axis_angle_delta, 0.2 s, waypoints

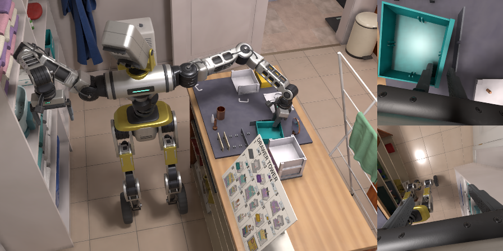R 322 -336 457, 0 0 -100, 0 -100 0, 110. L 146 646 55, -4 -20 -98, -98 19 1, 30. Base. Camera 1463 -46 1547, -67 13 -73, 19 98 -1

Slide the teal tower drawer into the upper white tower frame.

right position: 0.0 0.0 0.0
left position: 0.0 0.0 -0.9; rotation: 0.67 -0.63 -0.40 0.2
